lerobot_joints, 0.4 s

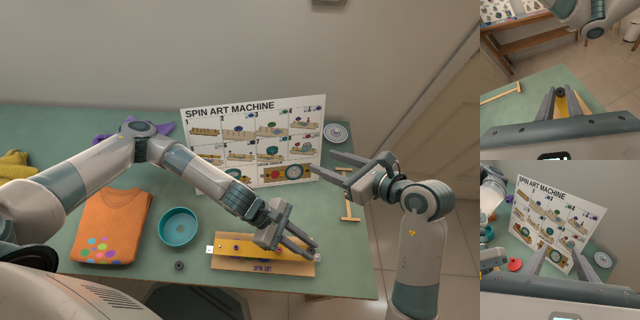R joints 35 32 -15 109 -102 83 -28, 638 -144 208, 31 76 -57, 93 -37 0, 62. L joints 58 17 -89 115 -137 40 18, 442 -216 79, 8 -83 -56, -100 -10 0, 24. Torso joints 633. Base. Camera 217 -143 832, 43 27 -86, 52 -86 -2
{"right_j1.pos": 35.5, "right_j2.pos": 31.7, "right_j3.pos": -15.5, "right_j4.pos": 109.3, "right_j5.pos": -101.7, "right_j6.pos": 82.5, "right_j7.pos": -28.0, "right_grip.pos": 48, "left_j1.pos": 57.8, "left_j2.pos": 17.3, "left_j3.pos": -89.1, "left_j4.pos": 114.7, "left_j5.pos": -136.7, "left_j6.pos": 40.0, "left_j7.pos": 17.9, "left_grip.pos": 19, "t1.pos": 632.6, "forward.pos": 0.0, "left.pos": 0.0, "turn_left.pos": 0.0}

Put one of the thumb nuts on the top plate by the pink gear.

{"right_j1.pos": 35.5, "right_j2.pos": 31.7, "right_j3.pos": -15.5, "right_j4.pos": 109.3, "right_j5.pos": -101.7, "right_j6.pos": 82.5, "right_j7.pos": -28.0, "right_grip.pos": 48, "left_j1.pos": 57.5, "left_j2.pos": 17.1, "left_j3.pos": -89.0, "left_j4.pos": 115.0, "left_j5.pos": -137.2, "left_j6.pos": 40.8, "left_j7.pos": 18.2, "left_grip.pos": 0, "t1.pos": 632.5, "forward.pos": 0.0, "left.pos": 0.0, "turn_left.pos": 0.0}
